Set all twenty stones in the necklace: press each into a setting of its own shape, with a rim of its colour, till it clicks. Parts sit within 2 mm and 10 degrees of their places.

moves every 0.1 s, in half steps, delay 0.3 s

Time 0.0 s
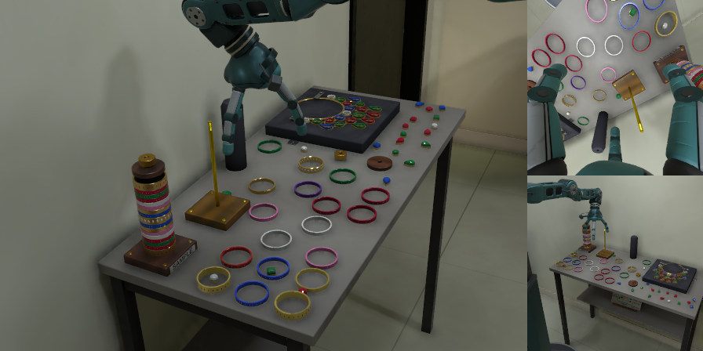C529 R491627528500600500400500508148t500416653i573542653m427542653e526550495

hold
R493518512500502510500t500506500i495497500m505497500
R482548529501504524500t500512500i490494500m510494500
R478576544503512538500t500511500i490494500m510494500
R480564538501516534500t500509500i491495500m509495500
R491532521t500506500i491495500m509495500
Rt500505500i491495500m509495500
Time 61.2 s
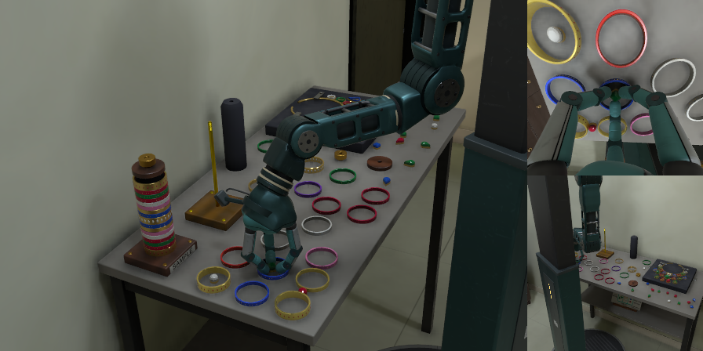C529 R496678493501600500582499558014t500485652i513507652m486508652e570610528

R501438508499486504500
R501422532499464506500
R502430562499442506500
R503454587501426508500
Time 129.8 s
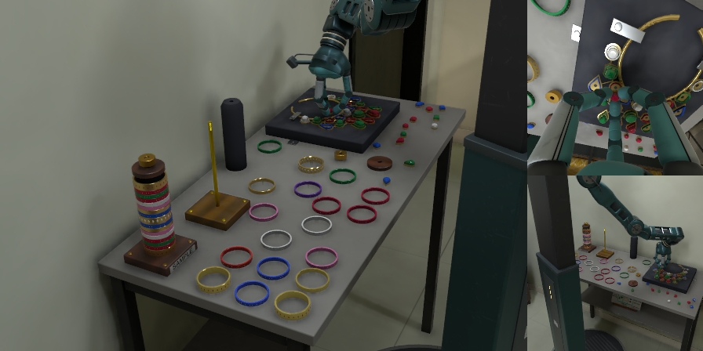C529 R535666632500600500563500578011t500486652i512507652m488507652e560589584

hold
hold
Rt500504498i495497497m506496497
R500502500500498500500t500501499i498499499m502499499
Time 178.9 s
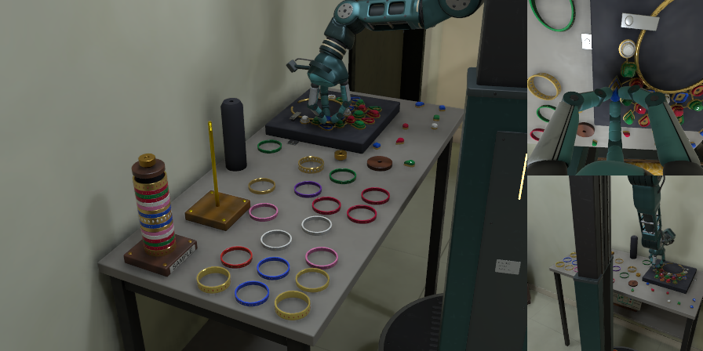C529 R533668623500600500581500559013t500486652i513507652m486508652e601589602

hold
hold
R502502499500498500500t500504498i495496497m505497498
Rt500501499i498499499m502499499
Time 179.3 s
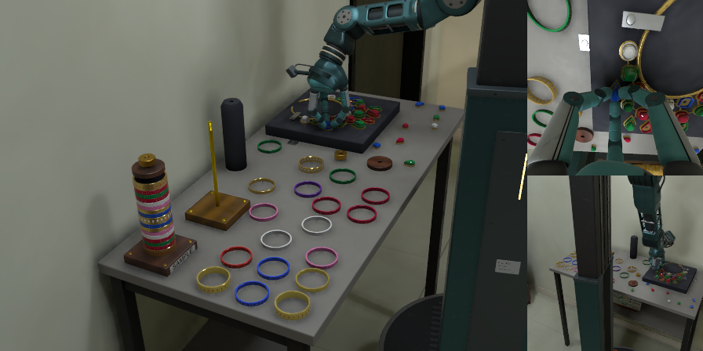C529 R532670623500600500581500559012t500486652i512507652m487508652e600588603

R500502500499498498500t500499500i501500500m499500500
Rt500499500i501501500m499501500
Rt500498500i502501500m498501500
Rt500498500i502501500m498501500
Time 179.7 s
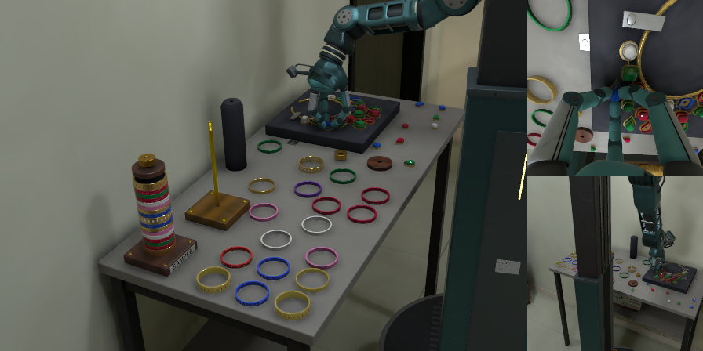C529 R533670623500600500580500560014t500485652i513508652m486508652e600588603

R500496500t500498500i502501500m498501500
R500490500m499500500
R500490500t500498500i501501500
Ri501501500
hold
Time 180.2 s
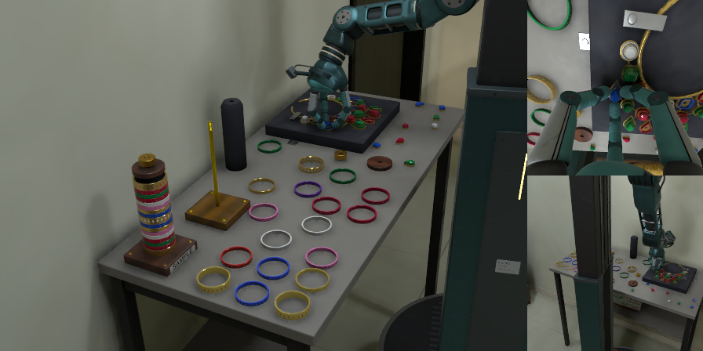C529 R533670623500600500580500560019t500483652i515509652m484509652e600588603

Rm499500500
Rt500499500
hold
R500498500t500502500i498499500m502499500
R498490501t500504500i497498500m503498500
R498482504t500504500
R498486504t500504500i496498500m503498500
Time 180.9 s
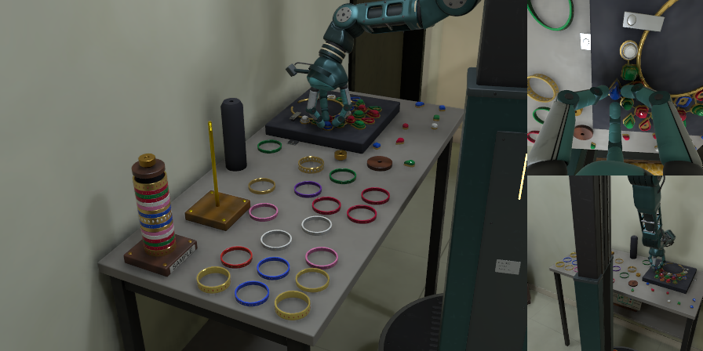C529 R533668623500600500580500560022t500480652i517510652m483510652e600588603

R498496504t500504500i496498500m503498500
Rt500504500i496498500m503498500
R498502501t500504500i496498500m504498500
Rt500504500i496498500m504498500
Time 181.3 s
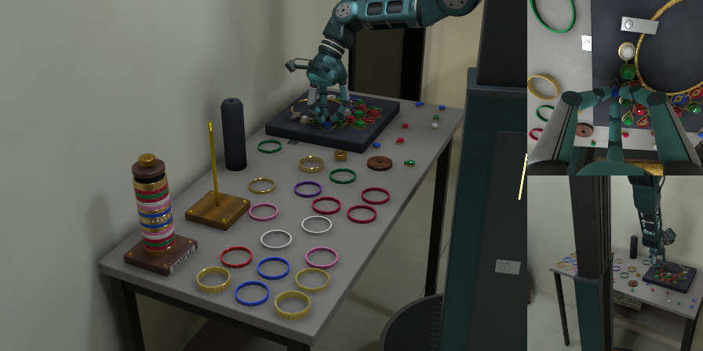C529 R532666623500600500580500560013t500485652i513507652m486508652e601588603

R500502500t500504500i496498500m504498500
R502510499t500504500i496498500m504498500
R503518498t500504500i496498500m504498500
R504524499t500503498i496497497m504497497
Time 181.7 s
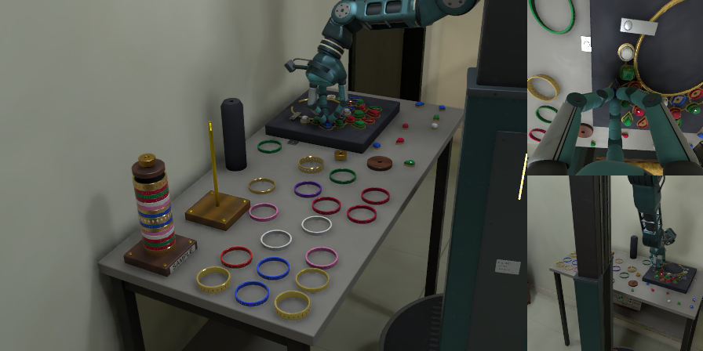C529 R532666623500600500580500560003t500490652i508505652m491505652e600588603

R503528501t500505497i493496495m508496496
R504534499
R504536499t500504498
hold
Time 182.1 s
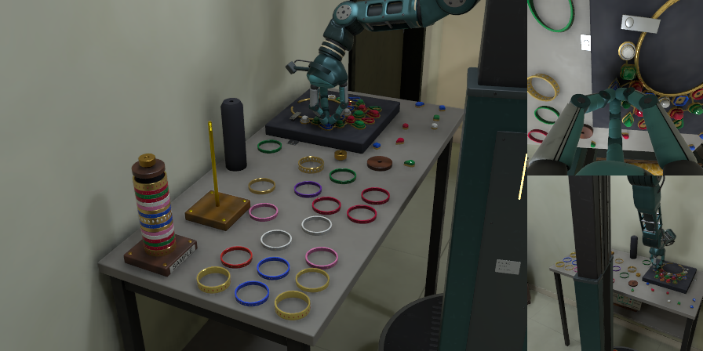C529 R532667623500600500580500560001t500492653i507504653m491505652e600588603

hold
R501514502
R497494502
R492492503
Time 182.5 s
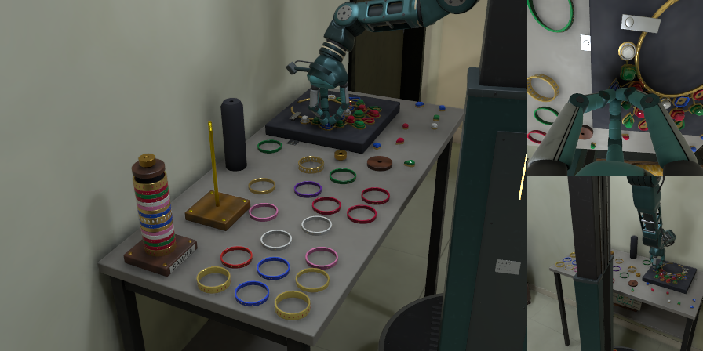C529 R532668623499600500580501560001t500492652i508504653m491505651e599587604

R491494501
R497506499m507496496
R500518500
R500522500
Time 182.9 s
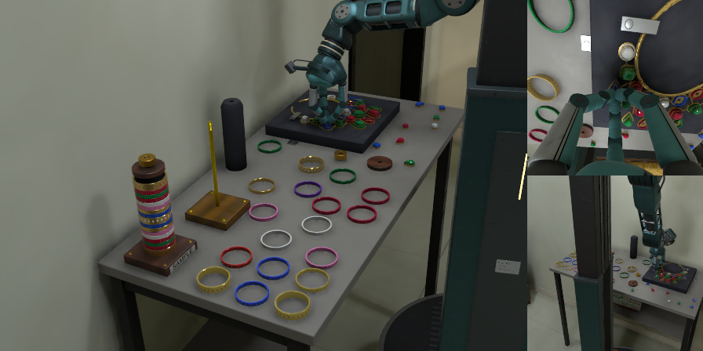C529 R532667623501600499580500560000t500493652i507504652m491505653e600588603

R496500501
R496500501499500498500
Rt500504498
Rt500505498i492496496m507496497
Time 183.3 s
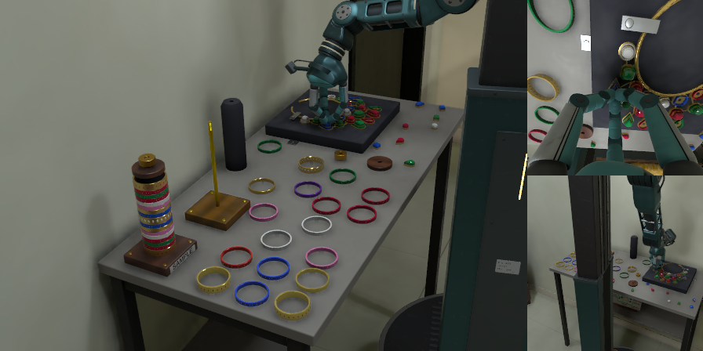C529 R532667623500600500580500560000t500493652i507504652m492504651e599587603

Rt500506497i491495495m508495496
Rt500502499i497498498m503498499
Rm502499499
R498494501t500497500i502501499m498501500
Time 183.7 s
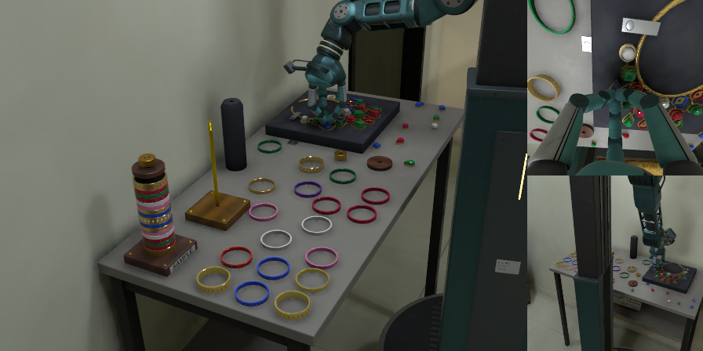C529 R532667623501600499580500560000t500493652i507504652m493504651e600588603

R500488500t500488500i509505500m490506500
R512480489501498502500t500483501i514508501m486508501
R531478474504496502500i513508501m487508501
R554486455503492501500
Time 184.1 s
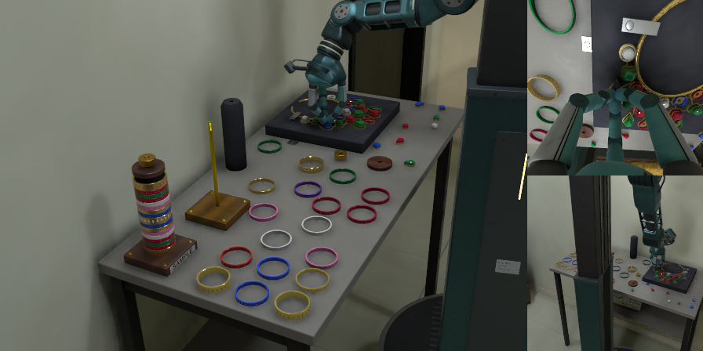C529 R531666623501600499580500560002t500490652i508505652m492505652e600588603

R570496442500490500500
R577502435500488500500
R576502433500486500500
R577500435499484498500
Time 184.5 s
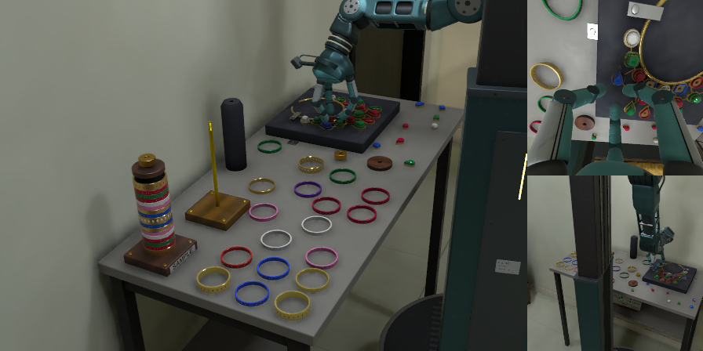C529 R539663617500600501578500563033t500475653i522512652m478513652e613593595

R577502435499484498500
R577502435500482500500
R575502436500478500500
R575508436499476498500
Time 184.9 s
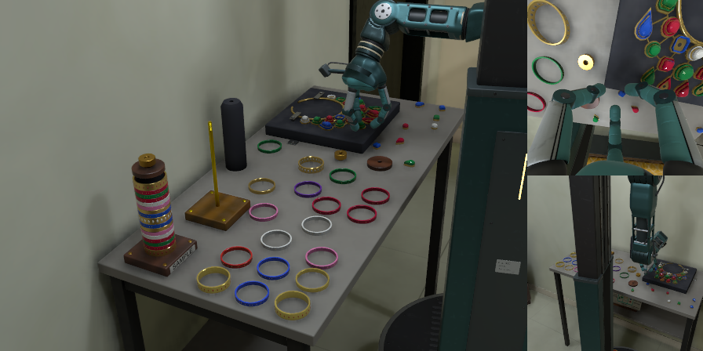C529 R556663603500600501570500571035t500475653i522513652m477513652e630597586

R570518440499476498500
R549532459499482498500
R527540479500488500500
R509530492
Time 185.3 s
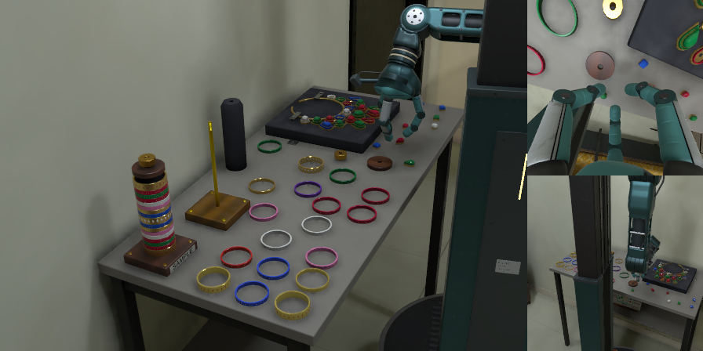C529 R572664589500600501558499581035t500475653i522513652m477513652e645596580

hold
hold
hold
hold
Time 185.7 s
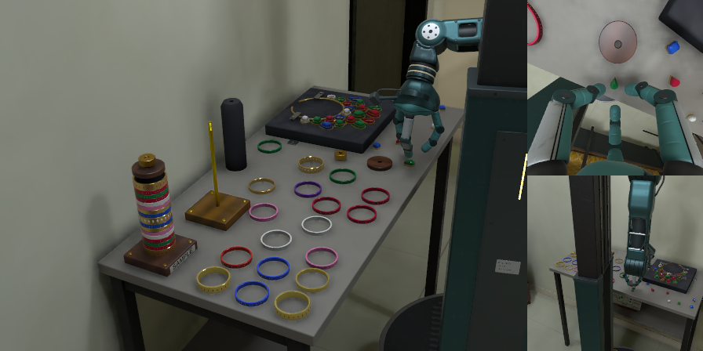C529 R577670584500600501552499586035t500475653i522513652m477513652e647595580

hold
hold
R500514500497506499500t500506499i496498500m504498500
R499528498497510499500
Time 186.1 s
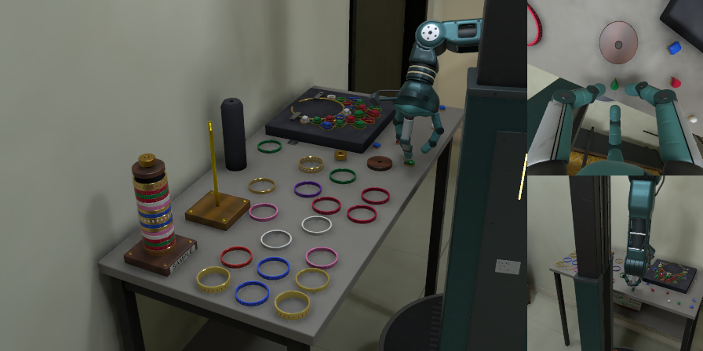C529 R577670584500600501552499585035t500475653i522513652m477513652e647595580

R499534498t500506500i496498500m504498500
R499530498500502500500t500505500i496498500m504497500
R500522500t500505500i496498500m504498500
R500514500t500505500i496498500m504497500
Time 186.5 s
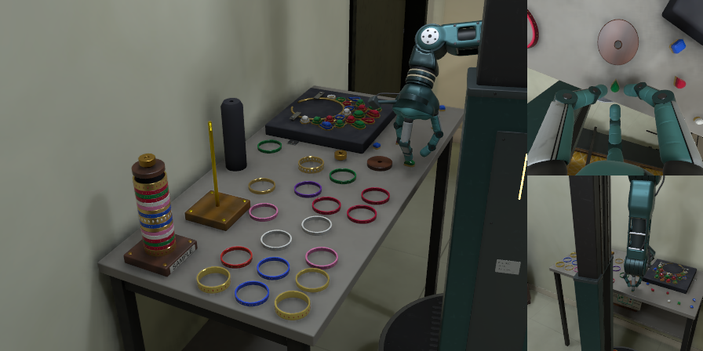C529 R577674584500600500556500583027t500480652i519511652m480511652e646595580

R500508500t500505500i496497500m505497500
Rt500505500i496497500
Rt500500499i500500499m505497500
Rt500503498i496498498m504498498
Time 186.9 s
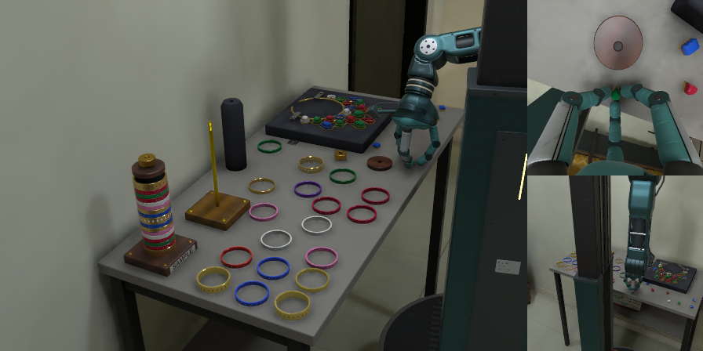C529 R577678584500600500556500583016t500486653i515509652m485509652e645596580

Rt500507496i491495495m508496495
hold
R500502500
hold
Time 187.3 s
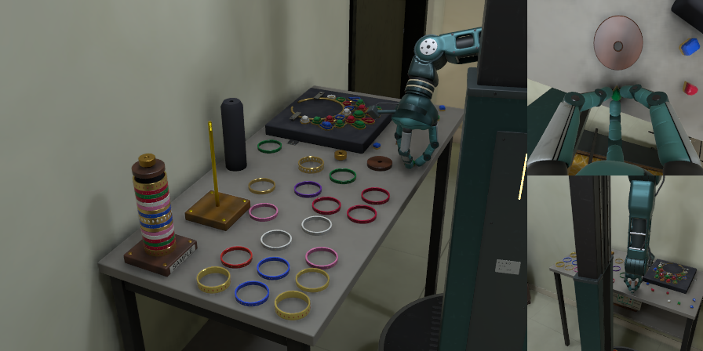C529 R577678584500600500556500583014t500487652i515508652m487508653e645596580

R500496500
R501468502
R498438508500502500500
R494426533500510500500
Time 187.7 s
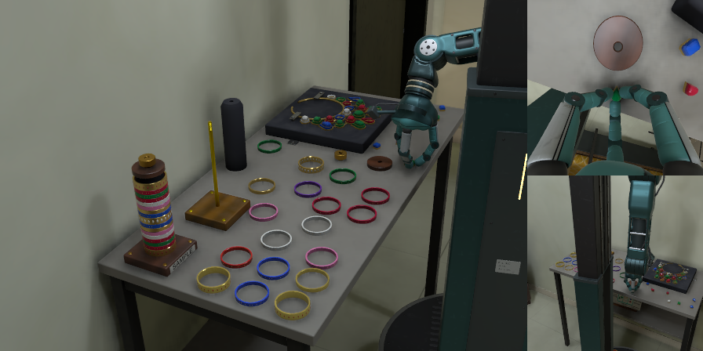C529 R577678584500600500556500583012t500488652i514508652m487507652e645596580

R488434564500518500500
R485458591500524500500
R482484607499526498500
R481500613501524497500
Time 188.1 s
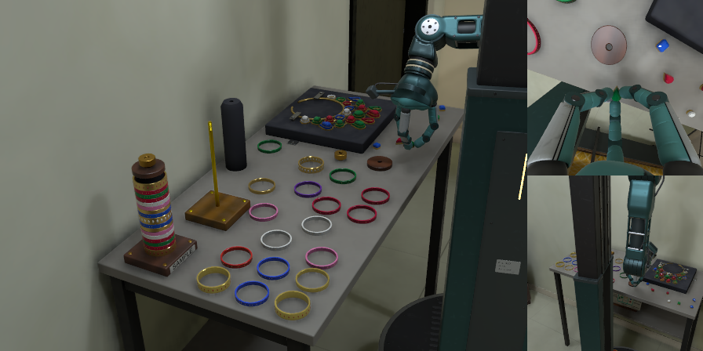C529 R576666589499600500560501580012t500488652i514508652m487507652e647595579

R481502613502520499500
R481502613502518499500
R481500613502514499500
R480500611502510499500
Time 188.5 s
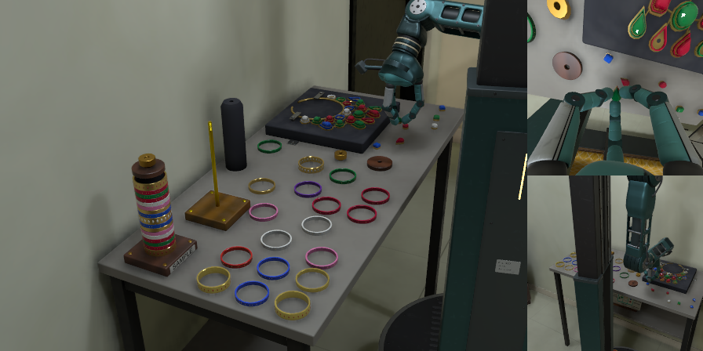C529 R572663614500600499574501567012t500488652i514508652m487507652e634597583

R482500607502508499500
R484502589503506501500
R488502564501504502500
R496502532
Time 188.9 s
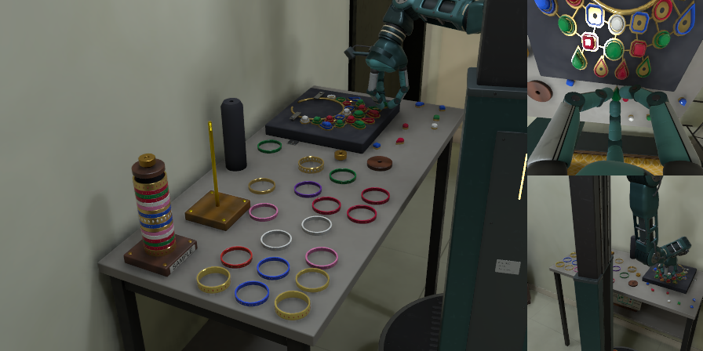C529 R568663638500600499580500560012t500488652i514508652m487507652e622595598

R500500510
R502500499502500499500
hold
hold
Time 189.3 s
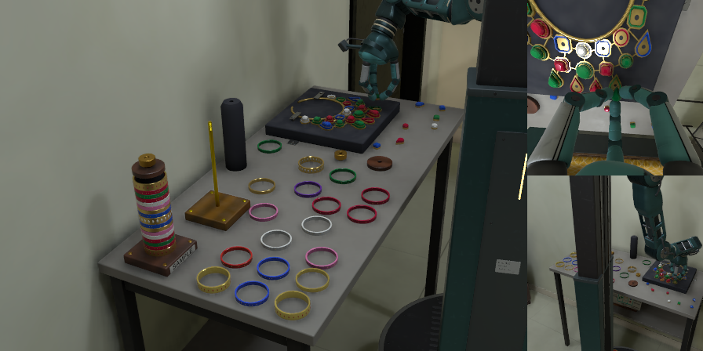C529 R566663647500600499581501559012t500488652i514508652m487507652e618593605

R499514498
R499526496
R499528496
R501522497i492494496
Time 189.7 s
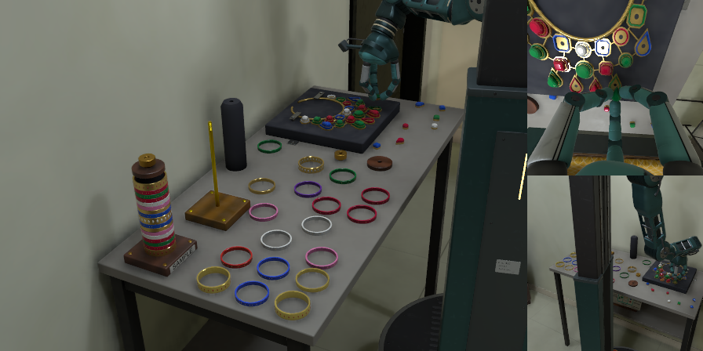C529 R566663647500600500581500559012t500488652i514508652m487507652e618593604

R500516500
R500510500i492494496
R500506500i492494496
R500502500i492494496
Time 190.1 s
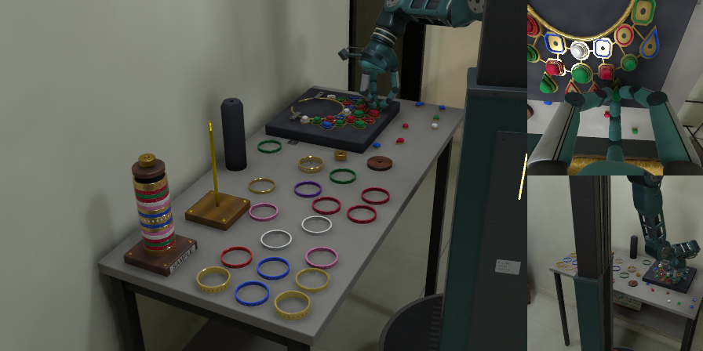C529 R566669646500600500581500559012t500488652i514508652m487507652e618593605

Ri492494496
Ri492494496
Rt500504498i494495497m505497497
R500502500500498500500t500501499i498498499m502499499
Rt500499500i501500500m499500500
Rt500499500i501501500
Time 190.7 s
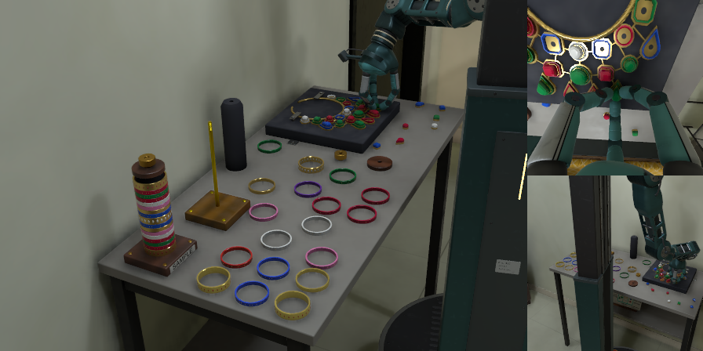C529 R566670646500600500581500559012t500488652i514508652m487507652e618593605

Rt500498500i502501500m498501500
Rt500497500i502501500m498501500
R500500500t500497500i503502500m497502500
R500494500m498501500
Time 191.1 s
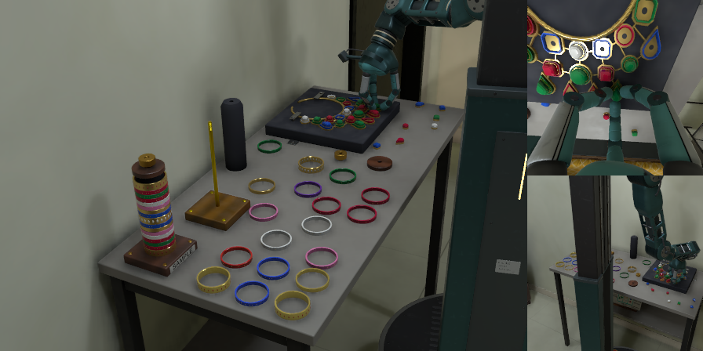C529 R566670646500600500580500560015t500486652i515509652m486508652e617593605

R500488500t500497500i501501500
Rt500497500i499500500
hold
Rm499500500
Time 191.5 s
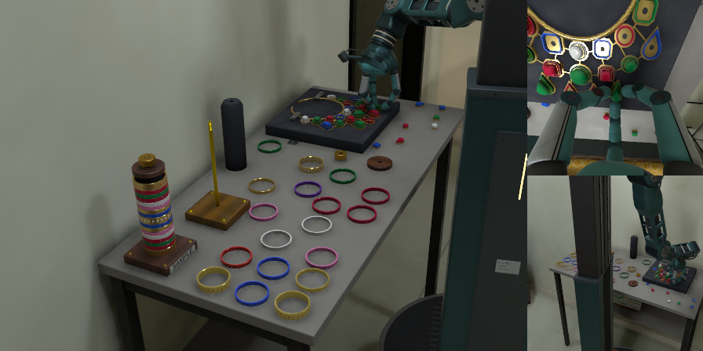C529 R566669646500600500580500560022t500483652i518511652m483510652e618593605

hold
hold
R499490503t500504500i496498500m503498500
R496480505
R495486506t500504500i496498500m504498500
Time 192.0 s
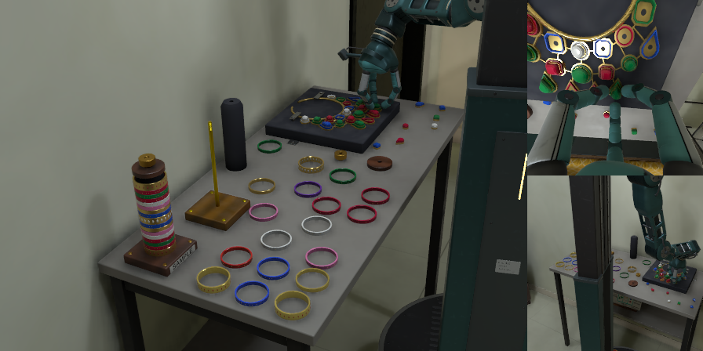C529 R566668646500600500580500560023t500480652i517510652m483510652e618593605

R496496505t500504500i496498500m504498500
R498500504t500504500i496498500m504498500
Rt500504500i496498500m504498500
R500502500t500504500i496498500m504498500
